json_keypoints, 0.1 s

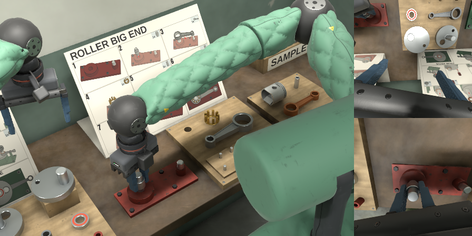R 536 246 906, -1 0 -100, 53 -85 0, 27. L 629 432 1083, 2 5 -100, -2 100 5, 110. Camera -211 351 1743, 73 -21 -65, -31 -95 -5
{"right": {"points": [537.1, 245.9, 1026.0, 523.9, 266.0, 906.1, 548.9, 225.9, 905.9]}, "left": {"points": [626.6, 426.1, 1202.5, 627.6, 496.6, 1085.6, 630.2, 366.8, 1079.6]}}

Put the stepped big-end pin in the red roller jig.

{"right": {"points": [537.5, 245.8, 1024.5, 531.6, 254.3, 904.5, 542.2, 237.4, 904.5]}, "left": {"points": [625.9, 426.8, 1202.3, 626.6, 497.3, 1085.5, 629.1, 367.5, 1079.4]}}
